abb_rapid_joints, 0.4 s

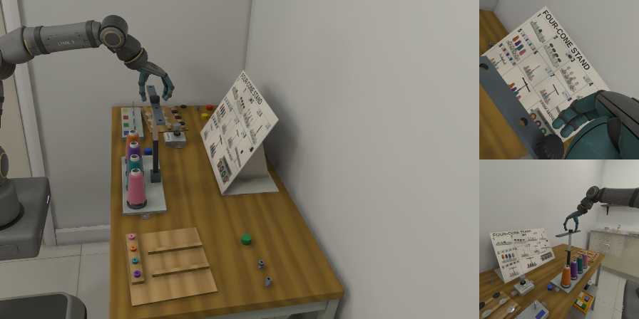R joints -86 27 -101 83 43 68 -25, 497 107 294, 0 1 -100, 98 22 0, 46, tips 12 10 105, 18 69 105, 3 69 105. Torso joints 383. Base. Camera 414 -1036 780, 25 82 -51, 97 -24 10
MoveAbsJ [-86.1,27.1,-101.5,83.0,42.7,67.7,-24.9], vmax, fine, tool0;
g_MoveTo 45.5;
Set_thumb [12.5,10.4,104.7];
Set_index [17.8,68.5,105.4];
Set_middle [3.0,68.5,105.3];
Set_torso [383.0];
Set_base [0.0,0.0,0.0];

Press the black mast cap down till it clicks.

MoveAbsJ [-95.8,30.0,-109.1,92.5,45.7,57.3,-25.9], vmax, fine, tool0;
g_MoveTo 75.8;
Set_thumb [12.7,-5.3,104.8];
Set_index [17.8,82.9,105.4];
Set_middle [3.0,82.8,105.3];
Set_base [-0.1,0.2,0.0];
